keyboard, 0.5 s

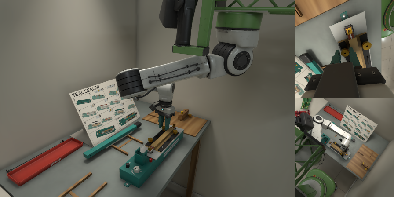R 107 530 922, 1 100 0, 74 -1 -67, 30. Base. Camera 617, 1 37 93, 100 -3 0

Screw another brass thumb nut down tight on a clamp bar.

> q18 x1
